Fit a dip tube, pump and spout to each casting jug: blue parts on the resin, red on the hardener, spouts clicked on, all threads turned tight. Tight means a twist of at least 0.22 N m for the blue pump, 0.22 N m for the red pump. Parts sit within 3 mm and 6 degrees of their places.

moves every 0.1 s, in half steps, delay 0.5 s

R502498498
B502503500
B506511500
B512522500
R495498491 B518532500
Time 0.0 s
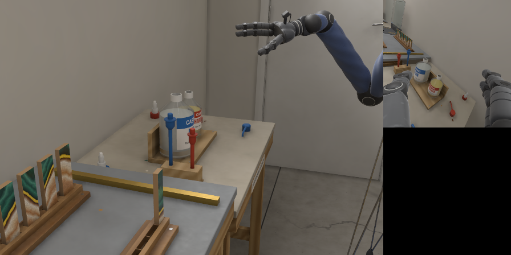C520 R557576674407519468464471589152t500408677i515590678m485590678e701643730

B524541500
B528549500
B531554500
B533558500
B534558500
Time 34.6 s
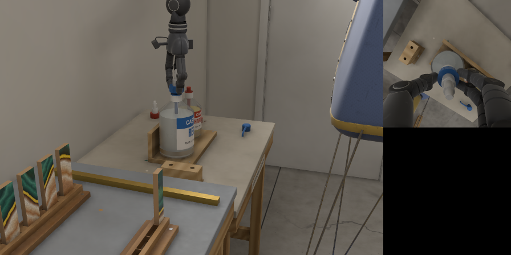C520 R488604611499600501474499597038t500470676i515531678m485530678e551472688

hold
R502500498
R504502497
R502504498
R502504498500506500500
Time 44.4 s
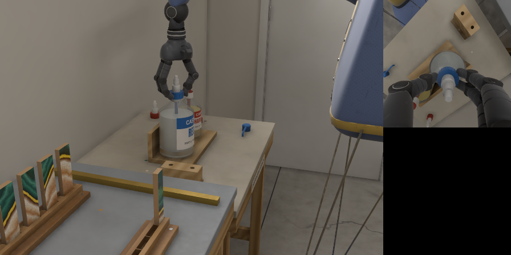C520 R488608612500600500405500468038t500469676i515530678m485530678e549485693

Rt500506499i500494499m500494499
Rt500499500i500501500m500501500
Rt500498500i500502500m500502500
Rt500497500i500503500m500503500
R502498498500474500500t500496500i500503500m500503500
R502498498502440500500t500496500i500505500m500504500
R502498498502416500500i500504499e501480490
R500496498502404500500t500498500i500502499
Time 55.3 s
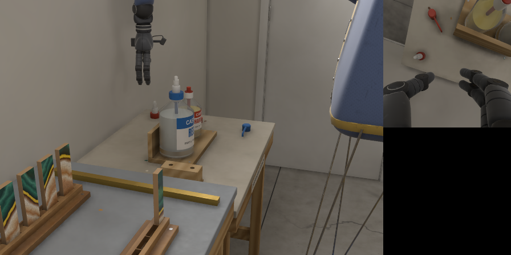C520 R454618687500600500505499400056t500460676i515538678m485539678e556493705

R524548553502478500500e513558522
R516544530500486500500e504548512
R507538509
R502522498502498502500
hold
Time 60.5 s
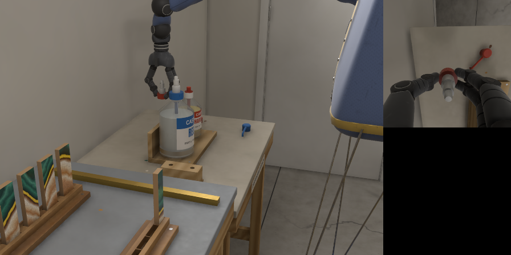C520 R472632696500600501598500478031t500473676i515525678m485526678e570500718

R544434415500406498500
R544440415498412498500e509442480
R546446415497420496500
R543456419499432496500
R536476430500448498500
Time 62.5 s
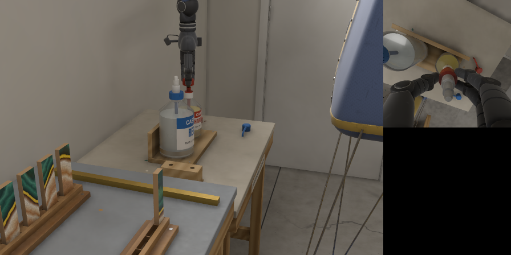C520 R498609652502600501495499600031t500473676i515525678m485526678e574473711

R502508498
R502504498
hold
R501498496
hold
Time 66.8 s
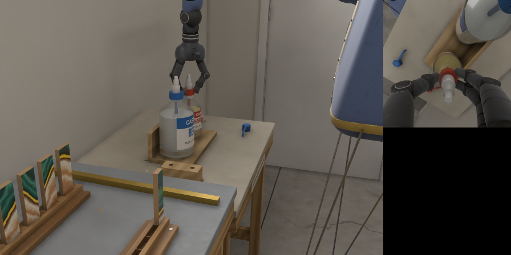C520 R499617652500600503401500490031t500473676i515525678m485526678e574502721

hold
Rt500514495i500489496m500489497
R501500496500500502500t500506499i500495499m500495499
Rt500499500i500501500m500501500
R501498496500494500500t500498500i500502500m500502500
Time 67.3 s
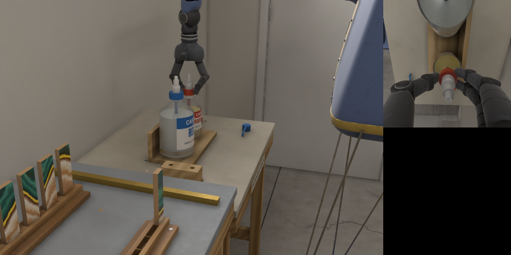C520 R498618652501600502406500533031t500473676i515525678m485526678e573494719

R502498498500464500500t500497500i500503500m500503500
R502496498500432500500t500496500i500503500m500503500e504490499
R502494500500414500500t500494500i500505500m500505500
R502494500502406500500t500496500e504482497
R500496500502404500500i500503500m500502500
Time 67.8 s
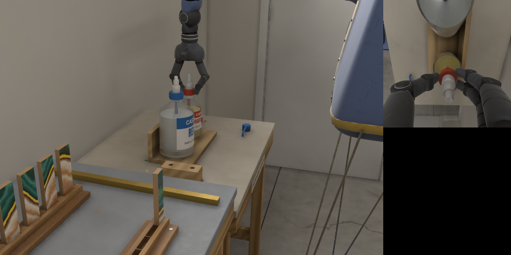C520 R499618652500600502405499532034t500471676i515527678m485528678e573494719

R500496500502404500500e504484497
R500498500500404498500i500501500
R500496500500402498500e503484495
R500498500502402500500
R500496498502404500500e499482492
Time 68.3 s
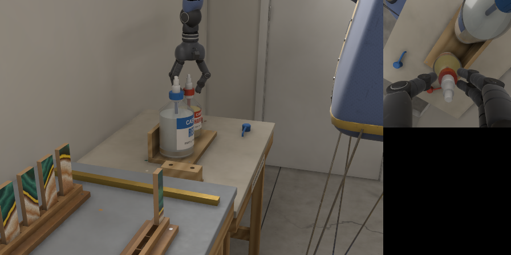C520 R498617653499600502409500459045t500465676i515533678m485534678e574490718

R500498498502402500500
R497496496502402500500e497482490
R500498498502400498500
R498496498502400498500e497480490
R497498496502400500500
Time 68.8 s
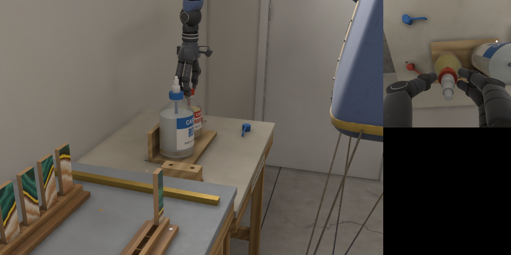C520 R498617653498600501466500406046t500465676i515533678m485534678e574486717

R499498496502400500500e494478487
R501498496502398500500
R499496496502400500500e494478485
R501498496502398500500
R499496496502398500500e493476481
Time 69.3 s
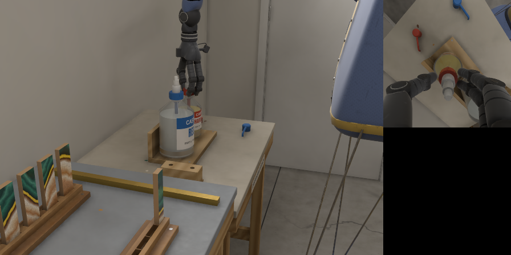C520 R497617653499600500561501421046t500465676i515533678m485534678e573479713

R501496496502400500500
R501496496502400500500t500502500i500497500m500498500
R501496494502406500500t500505500i500495500m500495500e499514508
R501496496502414500500i500495500e501530518
R504500497500442500500t500504500i500495500m500495500
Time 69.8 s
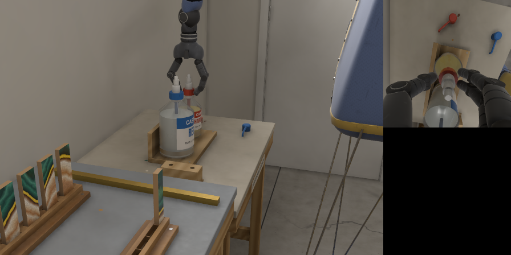C520 R497618653499600500600501501046t500465676i515533678m485534678e572473709

Rt500504500i500499500m500499500
R501496496500496500500t500504500i500501500m500501500
R499496496502502500500t500501500i500498500m500499500
R500498498500526500500t500506498i500492498m500493498
R500498500500558500500t500511496i500487496m500488497
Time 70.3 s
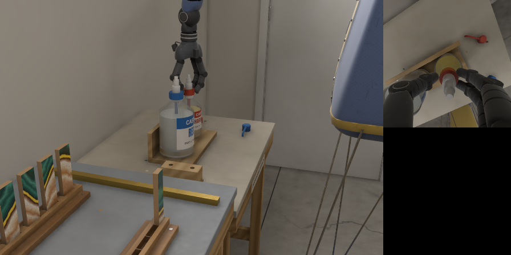C520 R498617652499600500573500568038t500470676i515529678m485530678e571473709

R500498500498582500500t500514495i500486496m500486496
R500496498500594500500e502526514
R500496498500600500500
R500496498500600500500e502526514
R502496498498600502500
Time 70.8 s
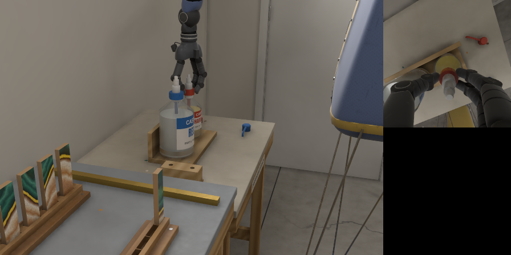C520 R498618652500600500582500557032t500473676i515527678m485528678e572475710

R502496498498600502500e506526515
R502496498498600500500
R502496498500602500500e501524510
R502496498500602500500
R502496498500600500500e504526514
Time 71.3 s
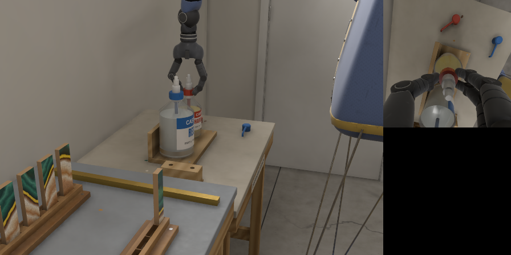C520 R497618653500600500598500481031t500473676i515527678m485527678e572480713

R502496498498600502500
R501496496498602502500e504524512
R501496496498602500500
R501496496498598500500e501520506
R501496496500600500500
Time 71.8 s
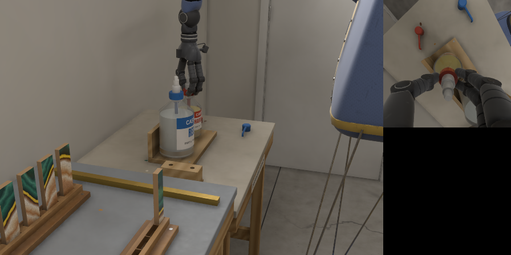C520 R498618653500600501537501407031t500473676i515526678m485526678e574488717

R501496496500600502500
R501496496498602502500e506526511
R502496498498600502500
R501496496498600500500e503516506
R501496496498592502500e499486494
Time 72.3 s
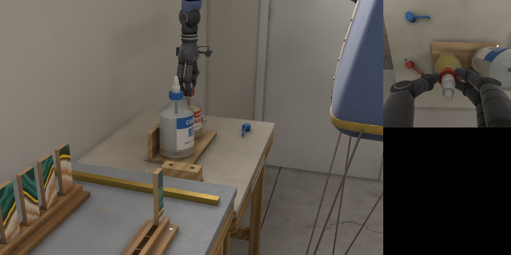C520 R498618653500600501449501414031t500473676i515526678m485526678e574493719

R501496496500582502500e499482494
R499496496500550502500
R500496498500520500500
hold
hold
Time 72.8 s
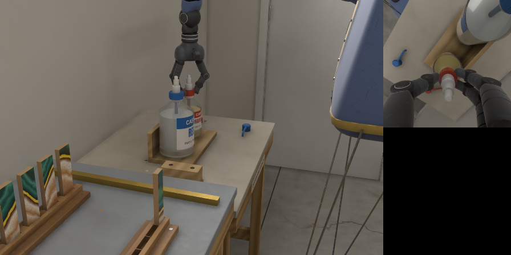C520 R499618653500600500401500487031t500473676i515526678m485526678e574495720

R502496498500500502500t500512496i500491497m500491497
Rt500505499i500497499m500497499
Rt500499500i500501500m500501500
R500496498500494500500t500498500i500502500m500502500
R500496498500466500500t500497500i500503500m500503500
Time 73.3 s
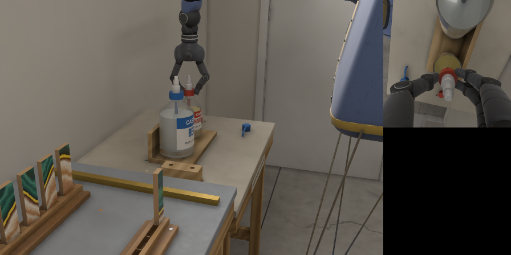C520 R499618653500600501401500510031t500472676i515526678m485526678e574495719

R502496498502434500500t500496500i500504500m500504500e502490500
R502498500502414500500t500495500i500505500m500505500e499482494
R500498498502404500500
R500496498502400500500t500498500e499482494
R500496500502400500500
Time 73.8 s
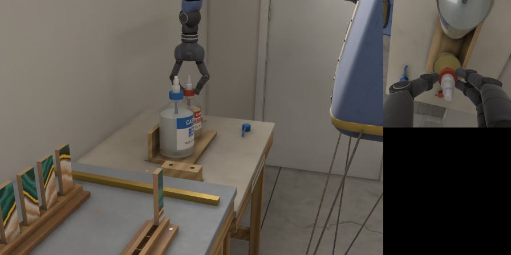C520 R498618653500600500400500500036t500469676i515528678m485528678e574494720

R500496498500398500500i500501500e499480492
R500498498502398498500
R498496498502398500500
R500498498502400500500e497482490
R500496498502398500500
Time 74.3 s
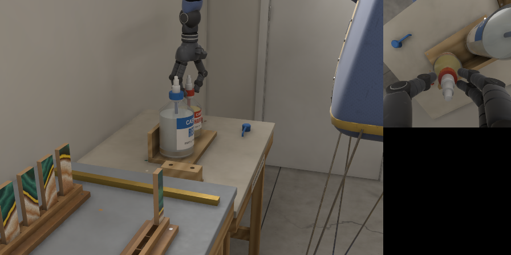C520 R498618653499600501434500425046t500465676i515533678m485533678e574489718

R499496496502398500500e496476486
R499498496502400500500
R499496496502400500500e496480488
R499496496502400498500
R499496496502398498500e494478487
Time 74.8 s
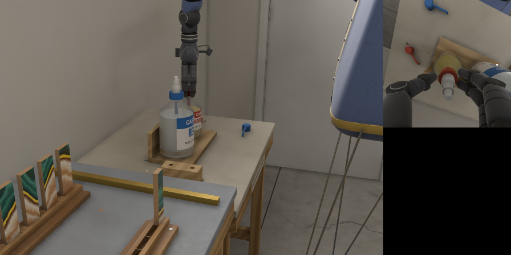C520 R498618653499600501520501402046t500465676i515533678m485533678e573483715

R499498496500398500500
R501498496500398500500e496476484
R503498495502398500500
R501494494502400500500
R501496496502400500500e493480483
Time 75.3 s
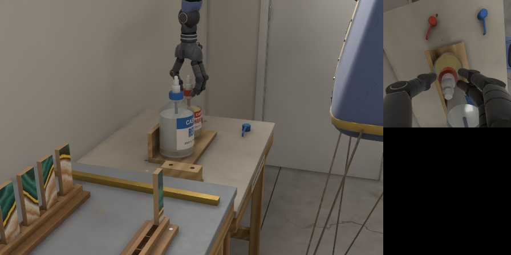C520 R497618653500600501590500457046t500465676i515534678m485533678e572477711

R501498496502402500500t500504500i500495500m500495500
R503498495502406500500e505526518
R504498497500420500500t500504500i500495500e512566545
R502498502500454500500t500504500i500499500m500499500e512556539
Rt500504500i500501500m500501500
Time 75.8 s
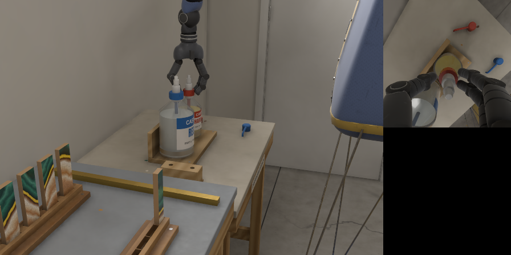C520 R497618652500600501589500546046t500465676i515534678m485533678e570470706

Rt500501500
R501498494500508500500t500505499i500495499m500496499e499516506
R501498496500536500500t500508497i500491498m500492498e502532516
R502498500498566500500t500505499i500493499m500493499
R500498500498586500500t500506499i500493499m500494499
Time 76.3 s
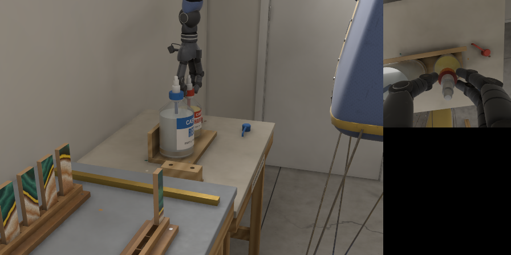C520 R498618653499600500550500586037t500470677i515529678m485529678e572477711

R500498500500596500500t500508497i500492498m500493498e500526512
R500498498500600500500t500511496i500492498m500492498
R500498498500600500500t500513495i500490497m500491497
R500498500498600502500t500514495i500489496m500489497e506526513
R502498500498602502500
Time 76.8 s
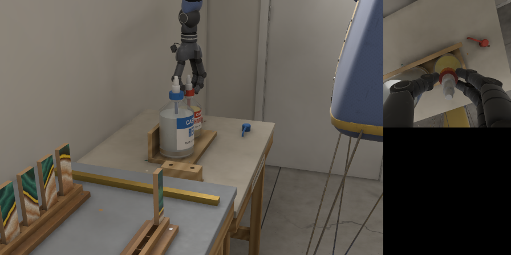C520 R498618652499600500575501566033t500472676i515527678m485527678e573481714

R502498498498598500500i500489497
R502498498500594500500e501512504
R502496498500594500500e500500500
R502496498500598502500
R502498498500600502500e506524513
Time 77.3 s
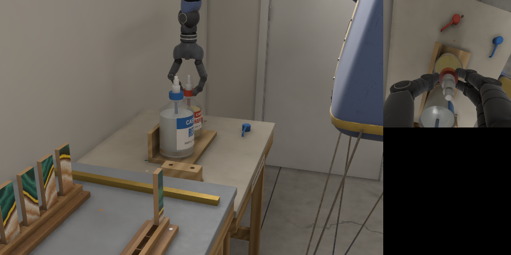C520 R498618653499600500596501472032t500473676i515527677m485527677e574488717

R502498498498600502500
R502496498498600500500e503520508
R502496498500600500500
R501498496500600500500
R501498496500600502500e503524510
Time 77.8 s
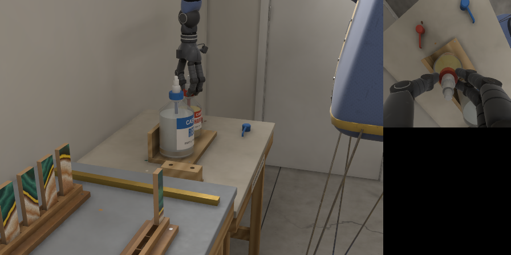C520 R498618653500600501548501412032t500473676i515527678m485526677e574490718

R501496496498602502500
R501496496498600500500e503520508
R501498496500598500500e501510504
R501496496500592500500e497486494
R501496496500580502500e499482494
